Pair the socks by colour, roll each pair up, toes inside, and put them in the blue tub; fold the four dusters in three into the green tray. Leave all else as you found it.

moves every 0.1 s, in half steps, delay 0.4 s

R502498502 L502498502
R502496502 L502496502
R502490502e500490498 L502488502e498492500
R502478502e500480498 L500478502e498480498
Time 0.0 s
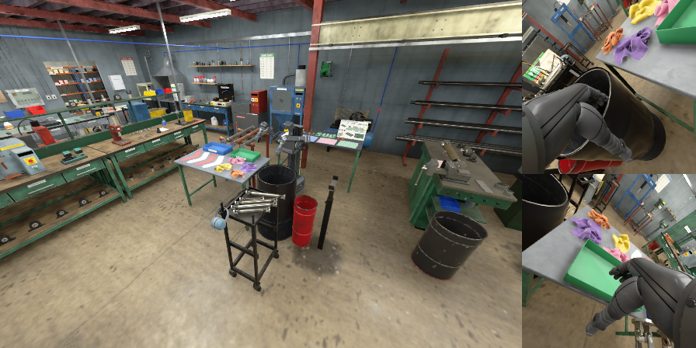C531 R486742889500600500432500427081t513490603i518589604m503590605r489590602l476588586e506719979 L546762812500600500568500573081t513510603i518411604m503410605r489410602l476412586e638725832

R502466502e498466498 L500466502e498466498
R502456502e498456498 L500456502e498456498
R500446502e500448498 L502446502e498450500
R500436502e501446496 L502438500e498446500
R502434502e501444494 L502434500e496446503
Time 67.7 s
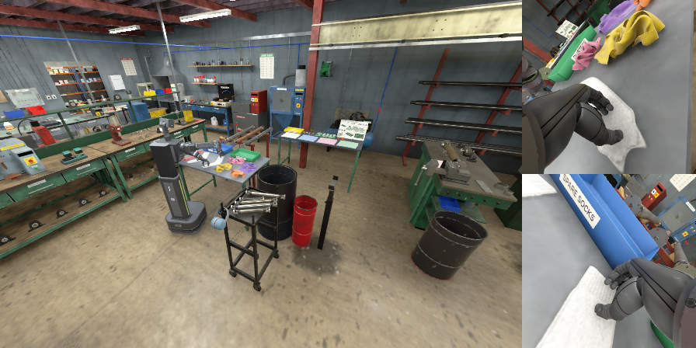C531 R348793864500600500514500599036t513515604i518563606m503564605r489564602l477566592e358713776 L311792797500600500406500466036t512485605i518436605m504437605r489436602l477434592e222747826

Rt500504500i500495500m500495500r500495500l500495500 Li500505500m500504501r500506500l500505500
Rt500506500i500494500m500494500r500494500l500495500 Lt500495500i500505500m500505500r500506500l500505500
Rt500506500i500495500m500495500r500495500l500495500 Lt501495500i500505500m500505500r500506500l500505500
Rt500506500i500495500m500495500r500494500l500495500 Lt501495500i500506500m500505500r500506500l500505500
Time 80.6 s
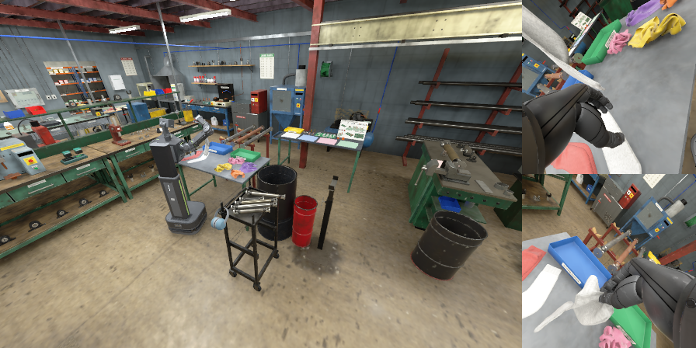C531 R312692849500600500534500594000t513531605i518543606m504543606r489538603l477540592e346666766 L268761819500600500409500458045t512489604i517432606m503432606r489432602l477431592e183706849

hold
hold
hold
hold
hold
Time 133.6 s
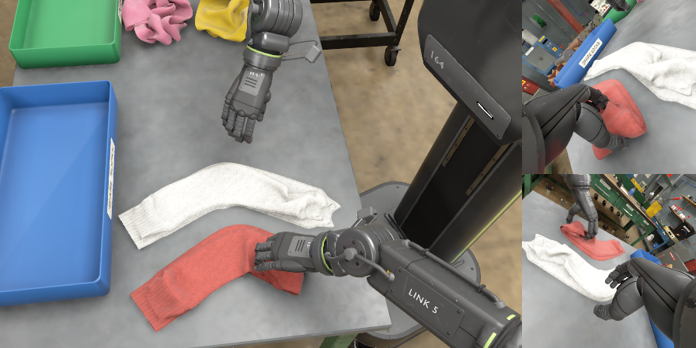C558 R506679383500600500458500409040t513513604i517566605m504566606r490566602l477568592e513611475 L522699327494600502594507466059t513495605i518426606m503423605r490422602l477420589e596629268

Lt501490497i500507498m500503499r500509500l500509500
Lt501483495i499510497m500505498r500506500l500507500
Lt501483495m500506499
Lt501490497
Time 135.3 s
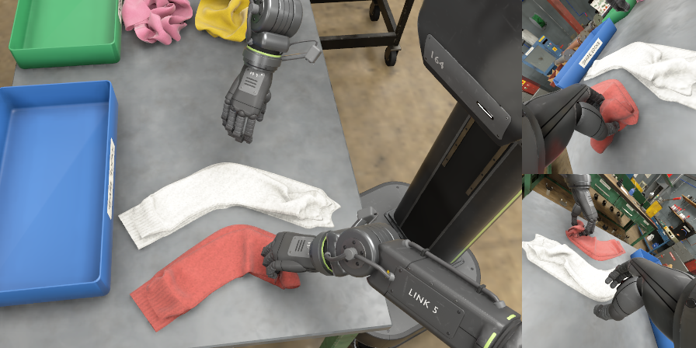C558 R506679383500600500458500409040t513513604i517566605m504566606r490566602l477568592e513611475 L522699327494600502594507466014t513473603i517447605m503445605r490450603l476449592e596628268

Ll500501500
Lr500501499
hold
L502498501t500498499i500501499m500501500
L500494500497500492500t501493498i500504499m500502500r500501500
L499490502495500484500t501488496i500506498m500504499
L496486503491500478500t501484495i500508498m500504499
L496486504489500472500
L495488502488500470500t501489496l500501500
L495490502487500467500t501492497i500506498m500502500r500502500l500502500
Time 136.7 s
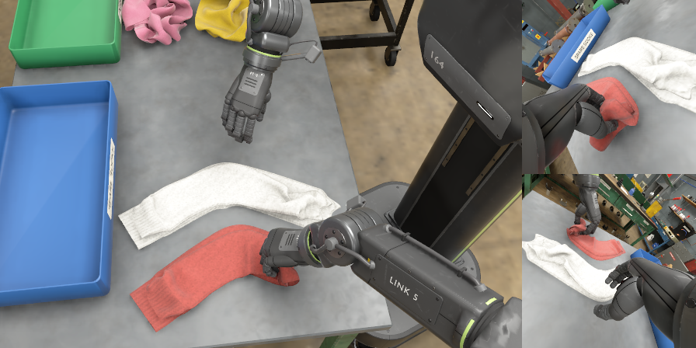C558 R506679383500600500458500409040t513513604i517566605m504566606r490566602l477568592e513611475 L521697327510599496594489466006t513468603i517450605m503449604r489451602l476450592e588621271

L490494506485500459500t500499500i500501500
L490496506485500459500t500499500m500499500
L490498506485500459500r500502500l501501500
L491500504485500459500e443508565
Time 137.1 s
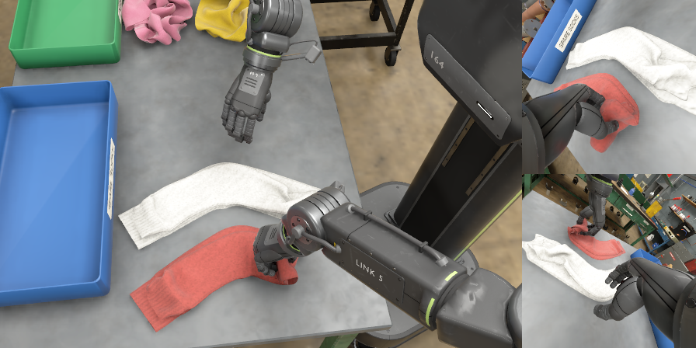C558 R506679383500600500458500409040t513513604i517566605m504566606r490566602l477568592e513611475 L521696327532594488589466468008t513470604i518450605m503449604r489452603l476452592e578616278

L491502504485500459500t500499500i500501500e445510569
L491502504486500462500e448510572
L491502504485500463500e450510578
L493502505487500464500e453502586
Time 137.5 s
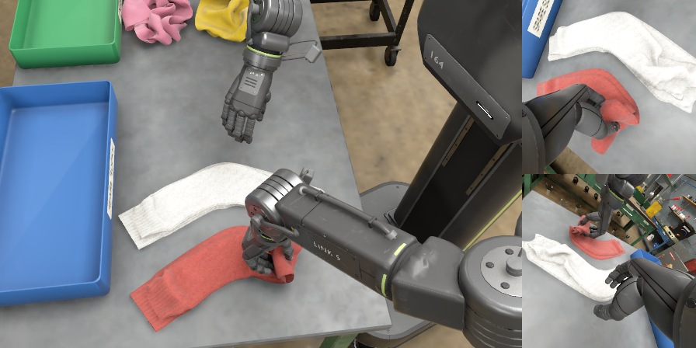C558 R506679383500600500458500409040t513513604i517566605m504566606r490566602l477568592e513611475 L519695328557580480575440473010t513472604i518450605m503449605r489453602l477452592e566616289

L494502504487502467500e454492596
L494500504488502470500e454484609
L495500502490500475500e459484614
L495496502493500483500e473486594
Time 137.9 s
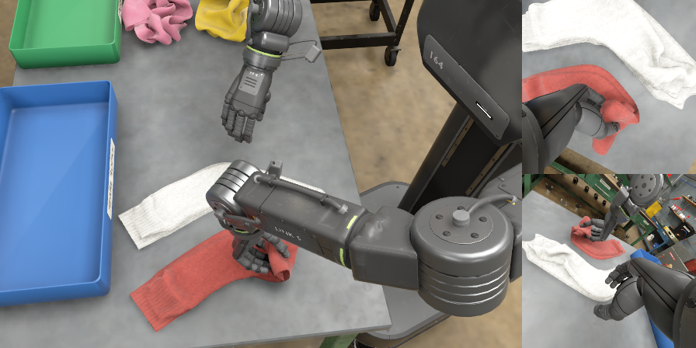C558 R506679383500600500458500409040t513513604i517566605m504566606r490566602l477568592e513611475 L518695329572565475561424478011t513472605i518450606m503448605r489454602l477453592e559617299

hold
hold
hold
hold
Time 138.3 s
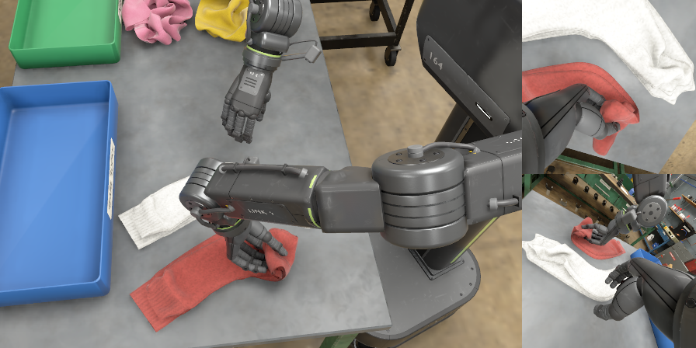C558 R506679383500600500458500409040t513513604i517566605m504566606r490566602l477568592e513611476 L517695329583547470544412484011t513472605i518450606m503448605r489454602l477453592e551615316

hold
hold
L500500500500500504500t499501500i500498500m500498501r500498501l499498501
L498502499500500509500t499510501i500489501m500489502r500491501l498488502
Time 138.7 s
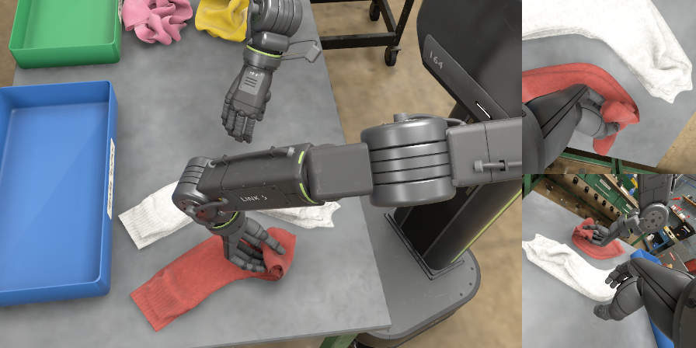C558 R506679383500600500458500409040t513513604i517566605m504566606r490566602l477568592e513611475 L516695329585544470541410485011t513472605i518450606m503448605r489454602l477453592e549614322

L496504500504500515500t499521500i500480500m500484501r500475501l499475500e506492479
L495504502507500521500t500522500i500480500m500482500r500473499l500479499e511490461
L492502503510500530500i500485499m500484499l502484497
L491504504513500536500i500490499m500481499r501490498l501492498e521478441
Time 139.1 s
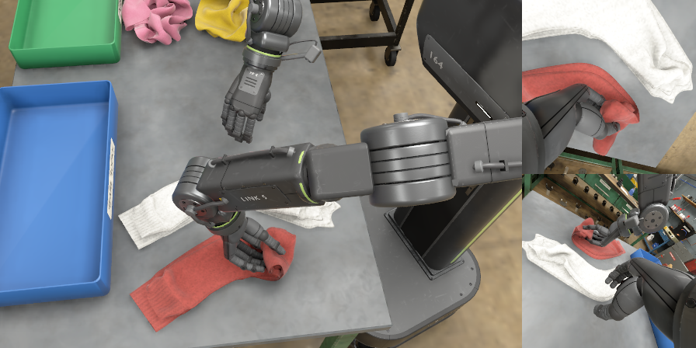C558 R506679383500600500458500409040t513513604i517566605m504566606r490566602l477568592e513611475 L516695329584544470542410485012t513473605i518449606m503448605r489454602l477452592e549614322

L488506505516500539500i500490499m500481499r501492499e524484434
L486508506517500542500i500490499m500482499r501493499e530486430
L484508505517500542500i500489499m500483499r500494500l500499500e531494433
L484506505517500542500i501488499m499484499r500494500e531498437
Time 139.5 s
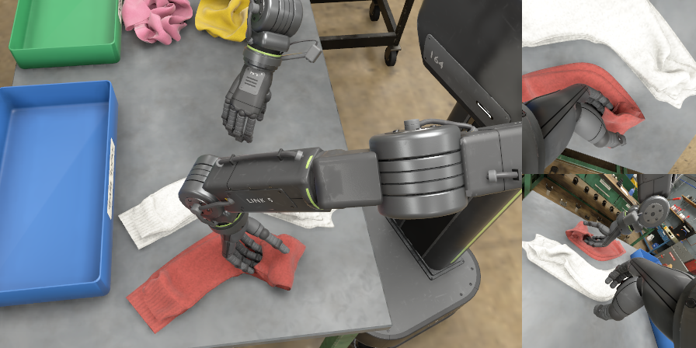C558 R507679383500600500458500409040t513513604i517566605m504566606r490566602l477568592e513611475 L515695330577557471554418482050t513496605i518431606m503434605r489429602l476426592e552609315

L486504506517500542500i501488499m499485499e532502440
L486502506517500542500i501489499e533506443
L486502506517500542500m499489500r500499500e534508445
L486500506516500539500i501493499m499493501r500503500e531514451
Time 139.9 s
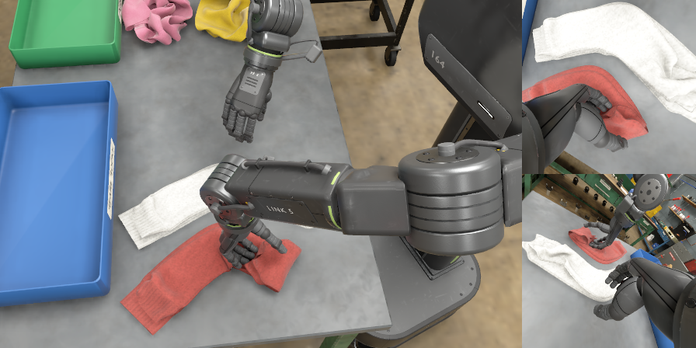C558 R507679383500600500458500409040t513513604i517566605m504566606r490566602l477568592e513611475 L512696331562574476570433476057t513497605i517429605m504427604r490424602l476423591e556607306

L486496506516500539500i501497500m500497501r500504500e533518452
L486492506515500537500i500501500m500501501e531526455
L488488505513500536500i500506501m500505501e534532454
L489488504514500534500i499507501m500509501e530526462
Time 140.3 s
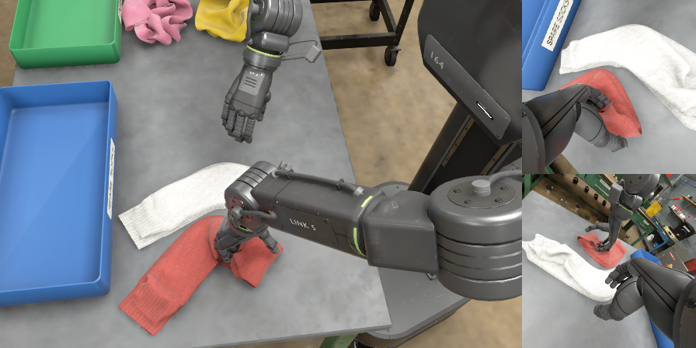C558 R506679383500600500458500409040t513513604i517566605m504566606r490566602l477568592e513611475 L508696332541590484585456471066t513497605i518420605m503417604r490419602l476423591e562606296

L494488504513500533500m500508500e532526462
L496488503513500531500e529524468
L502490501509500522500i500501500
Lm500501500
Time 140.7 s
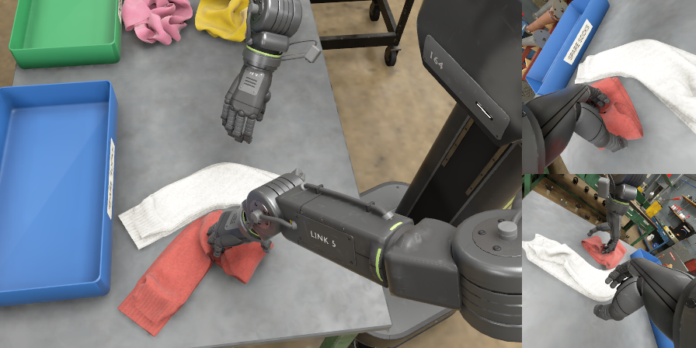C558 R506679383500600500458500409040t513513604i517566605m504566606r490566602l477568592e513611476 L503695334518598493593481467066t513497605i518420605m503417605r490423602l476423591e569611286

hold
L502500501
hold
L503500499501500503500i500502500m500503500r500503500l500503501
